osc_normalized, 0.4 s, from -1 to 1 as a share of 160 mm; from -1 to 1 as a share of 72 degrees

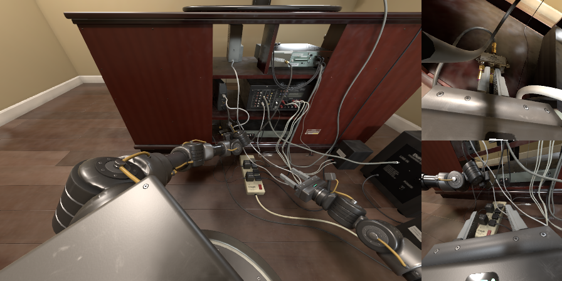R 614 74 97, 32 92 -24, 94 -33 0, 60. L 714 507 18, 37 78 -51, 92 -38 8, 10. Head 45 41. Camera 110 59 617, 53 53 -66, 70 -71 0

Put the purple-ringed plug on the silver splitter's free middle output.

[0.000, 0.000, 0.000, 0.000, 0.000, 0.000, -0.08, -0.014, 0.010, 0.006, -0.002, 0.000, -0.015, 0.99, 0.000, 0.000]
